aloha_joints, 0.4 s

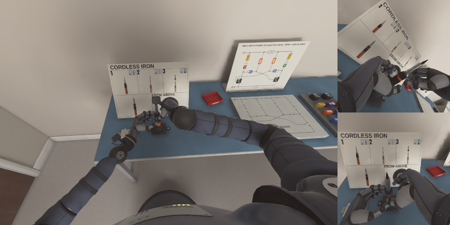R joints 43 32 -68 124 10 -83 112, 493 -22 154, 24 52 -82, 91 -41 0, 25, tips 15 19 124, 15 75 125, 6 44 74, -10 41 66, -22 39 60. L joints 4 28 -41 102 74 6 40, 493 10 120, 27 -96 0, -96 -27 0, 43, tips 15 -18 125, 21 -76 125, 4 -76 125, -12 -77 122, -27 -79 109. Torso joints 758. Base. Head -8 53. Camera 124 -10 641, 60 -9 -80, -14 -99 0
[0.065, 0.490, -0.711, 1.789, 1.293, 0.096, 0.691, 0.45, 0.015, -0.018, 0.125, 0.021, -0.076, 0.125, 0.004, -0.076, 0.125, -0.012, -0.077, 0.122, -0.027, -0.079, 0.109, 0.759, 0.563, -1.180, 2.170, 0.177, -1.451, 1.953, 0.26, 0.015, 0.019, 0.124, 0.015, 0.075, 0.125, 0.006, 0.044, 0.074, -0.010, 0.041, 0.066, -0.022, 0.039, 0.060, 0.758, 0.000, 0.000, 0.000, -0.142, 0.920]

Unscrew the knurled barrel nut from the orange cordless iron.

[0.081, 0.433, -0.725, 1.739, 1.276, 0.095, 0.672, 0.45, 0.015, -0.018, 0.124, 0.021, -0.076, 0.125, 0.004, -0.076, 0.125, -0.012, -0.077, 0.122, -0.027, -0.079, 0.109, 0.761, 0.530, -1.186, 2.139, 0.164, -1.451, 1.951, 0.26, 0.015, 0.019, 0.124, 0.015, 0.074, 0.125, 0.006, 0.044, 0.075, -0.010, 0.041, 0.066, -0.021, 0.039, 0.060, 0.758, 0.000, 0.000, 0.000, -0.141, 0.918]
